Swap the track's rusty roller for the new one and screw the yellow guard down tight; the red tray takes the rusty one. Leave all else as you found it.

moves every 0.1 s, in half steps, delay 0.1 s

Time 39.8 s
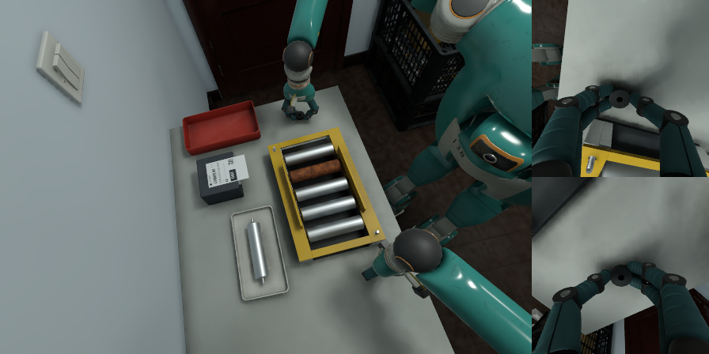C565 R503680390500600500405500531022t500479646i512518647m488519646e533582444 L547681271499600500413499450022t500521646i512482647m488481646e601620221

Rt500497500i500505500m500504500 Lt500504500i500496500m500496500
Rt500491500i500512500m500511500 Lt500509500i500489500m500490500
Rt500489500i500513500m500512500 Lt500507500i500491500m500492500
Rt500490499i500513500m500512500
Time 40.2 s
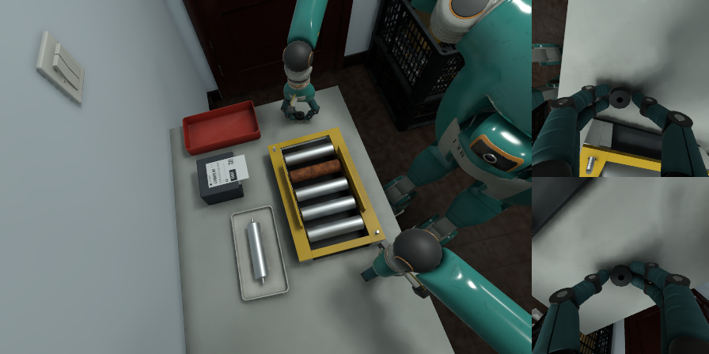C565 R503681390500600500405500531033t500474646i512523646m488524646e533582444 L547681271499600500413499450035t500527646i512476647m488475646e601620221

Rt500495499i500510500m500509500
Rt500501500i500507501
Ri500504501m500504501 L500486500
Ri500502501m500502501 L500468500
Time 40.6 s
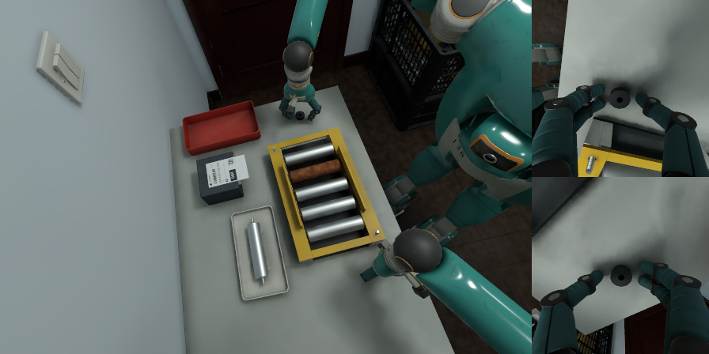C565 R503681390500600500405500531048t500468645i512533646m488533646e533582444 L547681271499600500413500450042t500530646i512471647m488471646e601620221

Ri500501501m500501501 L500442500
Rt500501500i500500501m500500501 L499420502
Ri500499501m500499501 L494414523497504503500
Rm500499501 L488424553496510507500t500498500i500502500m500501500
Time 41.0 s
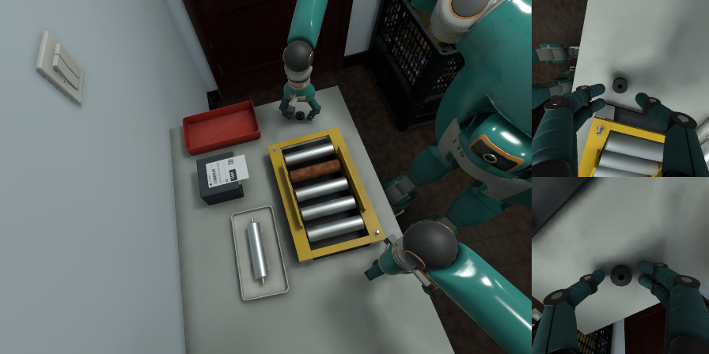C565 R503680390500600500405500531046t500470645i512533647m488533647e533582444 L547667272499600500413499450042t500530646i512471647m488471646e600614220

Ri500498500m500498500 L483442585494514513500t500495500i500505500m500510500
Rm500498500 L478456607490516518500t500495500
Ri500498500m500497500 L476468619488518521500t500495500i500505500m500505500
Ri500497500 L477478623490520524500t500495500i500505500m500504500
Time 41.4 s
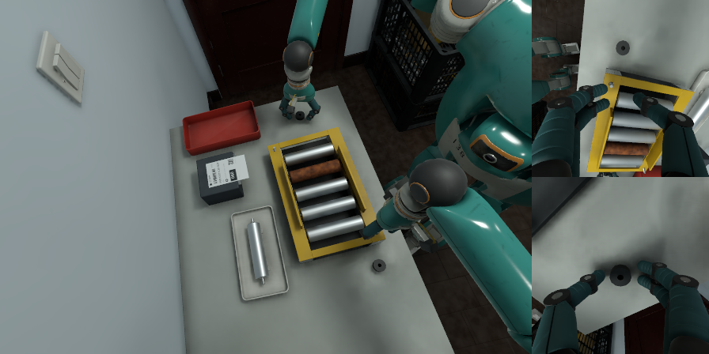C565 R502680390499600500405499531045t500470645i512531647m488532647e533582444 L542655291487599494409486461032t500526646i512475647m488479646e589607229

Rm500497500 L477492623492520523500t500495500i500505500
Rm500497500 L477502621495520521500t500495499i500503499m500504499
Ri500498500m500497500 L480520601496516518500t500499500i500501500m500501500
Ri500498500m500496500 L485540575497510514500t500499500i500501500
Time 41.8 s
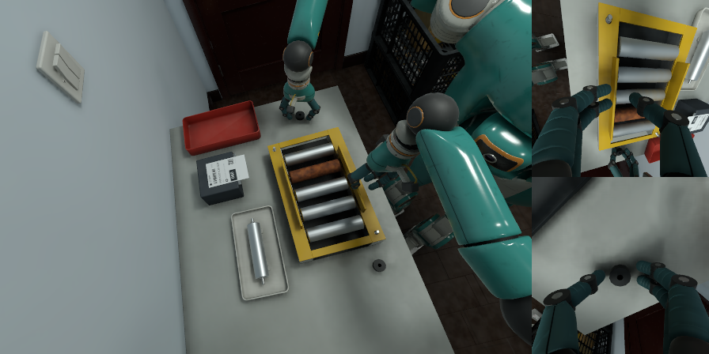C565 R502680390499600500405499531043t500470645i512530647m488531647e533582444 L537654318470595492408469476022t500520645i512480646m488482646e575604250

Ri500498500 L491550544499506508500
L497548516t500499500i500501500m500501500
L500536500t500495500i500505500m500504500
L501524498
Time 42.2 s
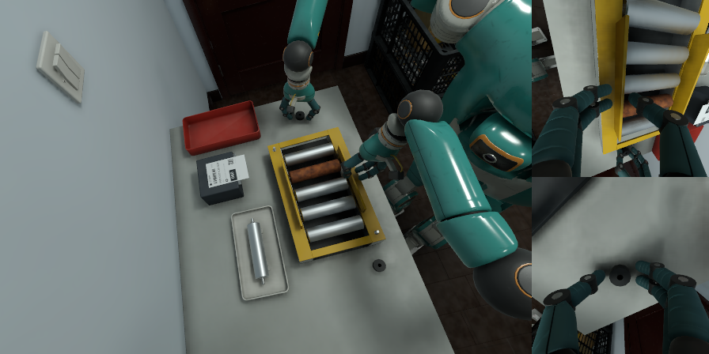C565 R502680390499600500405499531042t500470645i512529647m488529647e533582444 L535664326466593492409465479022t500520645i512480647m488482646e571609259

L500512500t500495500i500505500m500504500
Rm500498499 Lt500495500i500505500m500504500
Lt500501500i500505500m500504500
Lt500501500i500505500m500504500
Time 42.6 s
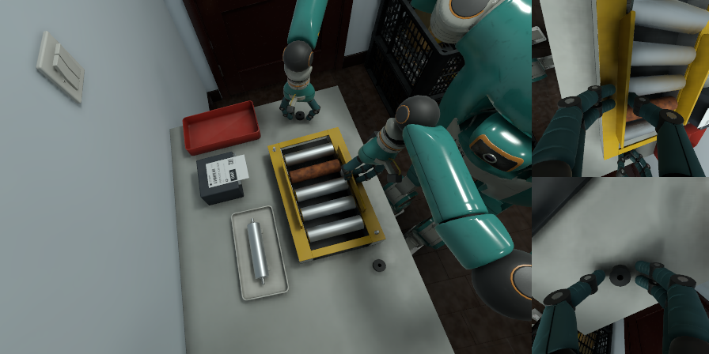C565 R502680390499600500405499531041t500470645i512528647m488528646e533582444 L535666326465593492409464479012t500515646i512486647m488486646e572611259

Rm500501500 Li500505500m500504500
Li500505500m500505500
Li500505500
L498498499499500502500i500505500m500505500
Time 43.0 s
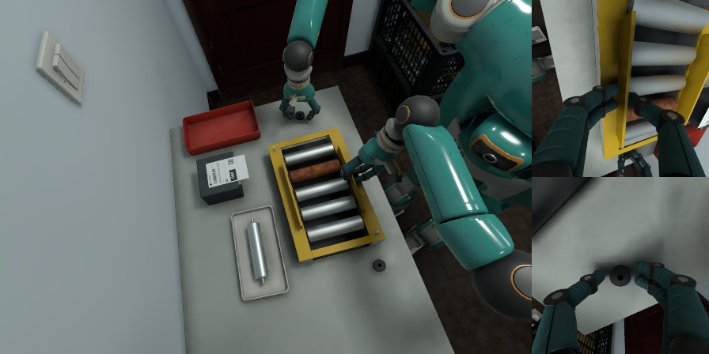C565 R502680390499600500405500531041t500470645i512529647m488528646e533582444 L535666326466594492409465479008t500517646i512492647m488491646e572611259

L500488500500500506500t500497499i500501499m500501499
L500478500500500506500t500488495i500508496m500507497
Ri500499500 L500470500499500504500t500476489i500517491m500515492
Ri500499500 L501456498499500504500t500470482i500523486m500522487e496466501
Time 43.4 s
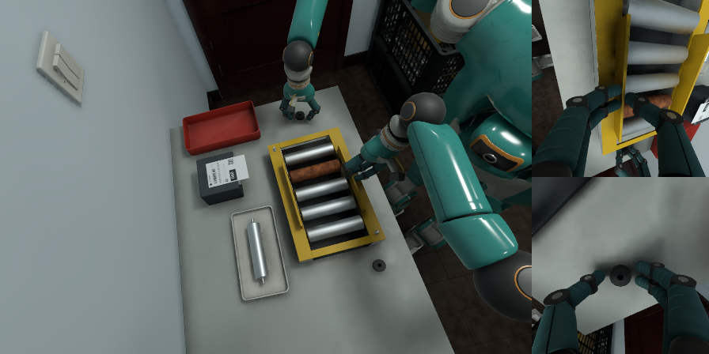C565 R502680390499600500405500531042t500470645i512529647m488528646e533582444 L535663326462592492410462479000t500512644i512495646m488495645e572610258

Ri500500501 L498434499499500502500t500479487i500519489m500518490
Ri500500501 L501418498t500482489i500517491
Ri500500501 L501412496500496500500t500509506i500495504m500494504e499436502
R503496499i500501500 L506418483500488500500t500506506m500496504e504422493
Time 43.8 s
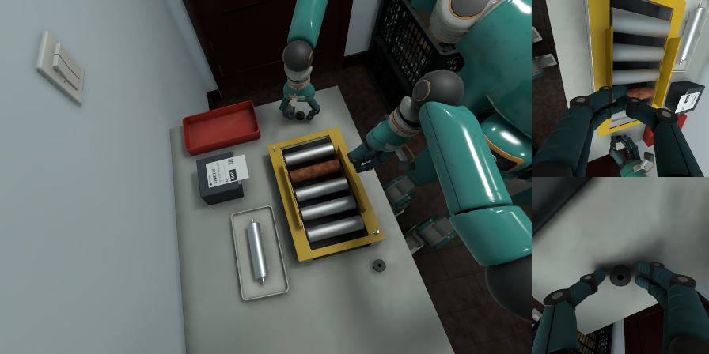C565 R502680390499600500405500531042t500470645i512529647m488528646e533582444 L535647325461592491411460479000t500503640i512501643m488500643e571601258

R503480499 L514436452500476500500e516426472
R499458496500502500500i500500499 L523458426500464500500t500500502i500498501e528432455
R501438485500508500500 L529474410500456500500t500495498i500504498m500504498e536432449
R503430467502520501500 L530486407498450499500t500483491i500514493m500514493e537452447
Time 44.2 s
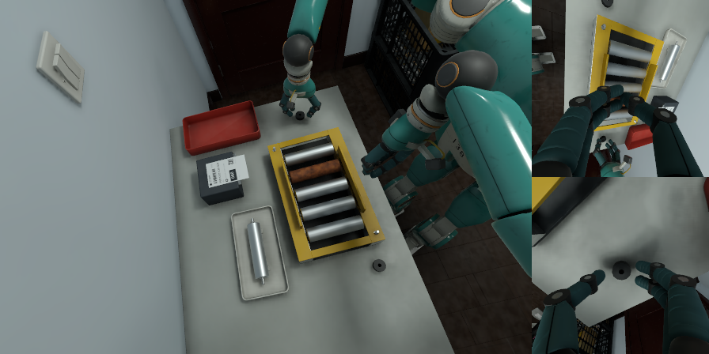C565 R503674389500600500405500533042t500470645i512529647m488528646e535580445 L539635313463592483417460461000t500508646i512496647m488496647e574585252

R509432436502536501500 L529494404499448497500t500473482i500522487m500522487e540456450
R512436409503552503500t500501500i500499500 L526498405501452498500t500476485i500519489m500519489e545462448
R515446395505562504500t500506499i500496500m500496500e437514443 L527502408500458500500t500483490i500513493m500513493
R515456389505568504500t500502500i500499500m500499500 L526504418500468500500t500491495i500507496m500507496
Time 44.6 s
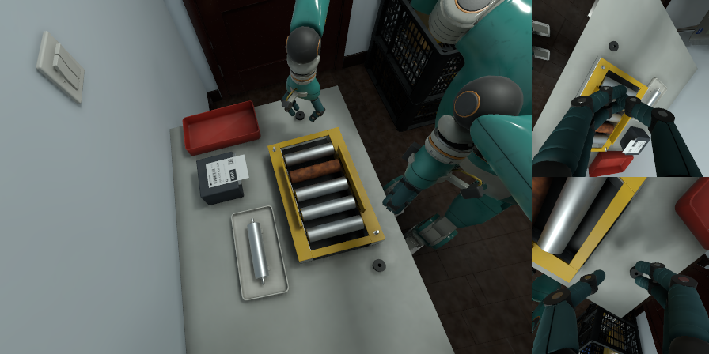C565 R505659374498600502420498560041t500470645i512529646m488528646e531580442 L546633292472592472437460433000t500502643i512500645m488500645e584575241

R516464387503570503500t500507498i500495499m500495499 L519504439500480500500t500498498i500502499m500502499
R517474388504566501500t500499500i500501500m500500501 L510502463498490499500t500504501i500497501m500497501
R516484391504558501500 L505500485
R513498405504546501500t500497501i500502501m500502501
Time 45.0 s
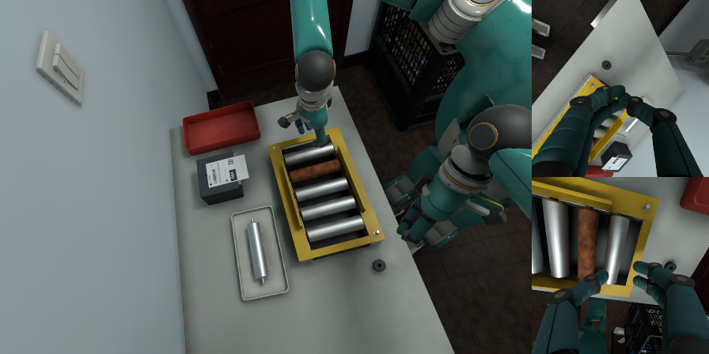C565 R508652349498600505458494591034t500475644i512526646m488526646e515584423 L549634281476592468447460425000t500506644i512498645m488498645e591575232

R510510434502530501500t500498501e473510425 Lt500501500
R505518461499516502500
R502516482499508502500 L499500502
R501512496500502500500
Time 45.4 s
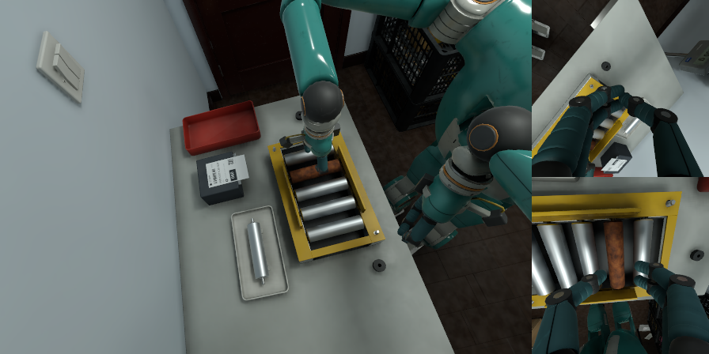C565 R510654336498600507478493597038t500472646i512527647m488527647e508587406 L550634280477592468446460426000t500507644i512497646m488497646e591575231

R500506500
R500504500
Lt500499500m500501500
Li500501500
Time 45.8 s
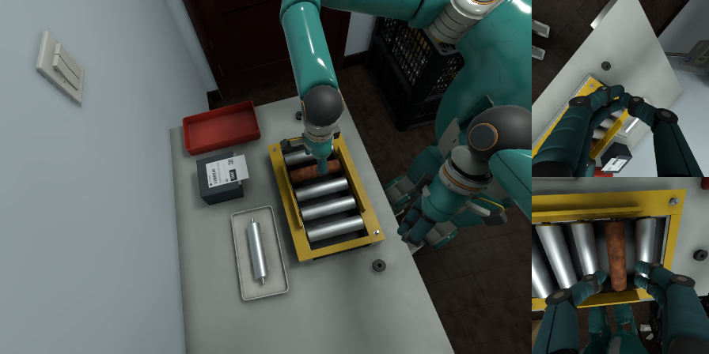C565 R510656336498600507478493597038t500472646i512527647m488527647e508587405 L549634280477592468446460426000t500507644i512497646m488497646e591575231

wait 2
R499480504
R496460511
R489450545 Lt500499500
R482452583 L499500504
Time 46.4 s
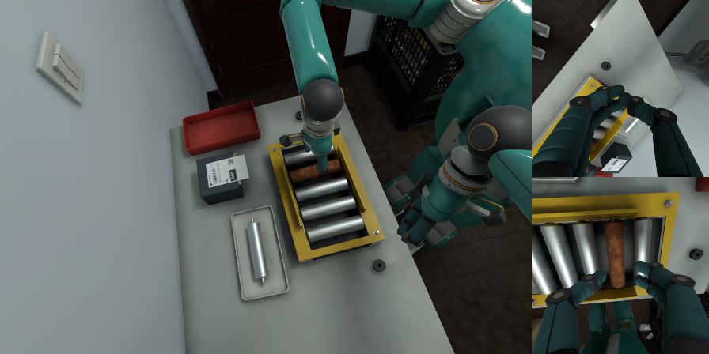C565 R510651337498600507478493597038t500472646i512527647m488527647e509586407 L549634280477592468446460426000t500506644i512498646m488498646e591575231

R475462610 L494504519500506500500t500503501i500496501m500496501
R475478622 L488510540501512498500t500511501i500487501m500487501
R474492624 L479520569503526499500t500515502i500482501m500482501
R472502624 L469528595503540499500t500514501i500484500m500484500
